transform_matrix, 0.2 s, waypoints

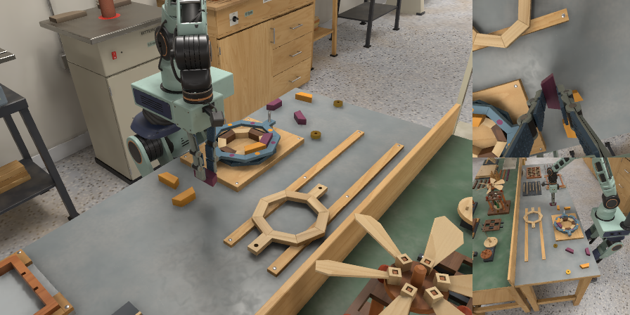R 409 -255 109, 0 -1 -100, 0 -100 1, 23. Base. Camera 1014 -745 662, -59 58 -56, 73 69 -5
matrix: 1.000 -0.003 0.002 0.409 -0.003 -1.000 -0.013 -0.255 0.002 0.013 -1.000 0.109; gripper: 0.023
base: 0.000 0.000 0.000

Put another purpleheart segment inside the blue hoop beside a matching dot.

matrix: 0.988 0.154 -0.008 0.389 0.154 -0.988 -0.003 -0.201 -0.008 0.002 -1.000 0.130; gripper: 0.012
